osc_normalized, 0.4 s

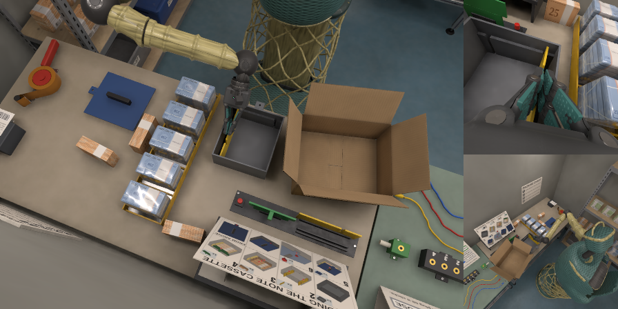R 605 -53 105, 74 5 -67, 4 -100 -2, 4. Base. Camera 1053 153 1207, -31 -14 -94, -37 93 -2

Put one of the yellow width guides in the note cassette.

[0.001, 0.001, -0.008, 0.003, 0.000, 0.003, 0.66, 0.000, 0.000, 0.000]
